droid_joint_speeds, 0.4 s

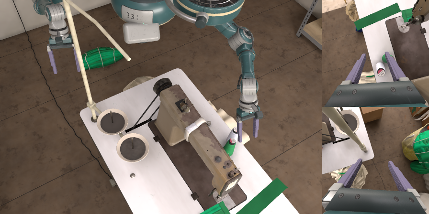R joints 31 64 -20 131 -109 95 25, 327 -237 270, 35 15 -93, 38 -92 0, 80. L joints 10 61 -6 76 -131 65 28, 362 522 140, 36 25 -90, 56 -83 0, 58. Torso joints 617. Camera 1067 298 1268, -55 -11 -83, -24 97 4

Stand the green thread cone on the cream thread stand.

[0.00, 0.00, 0.00, 0.00, 0.00, 0.00, 0.00, 0.00, -0.10, 0.13, 0.01, 0.08, 0.45, 0.00, -0.70, 0.28, 0.000]
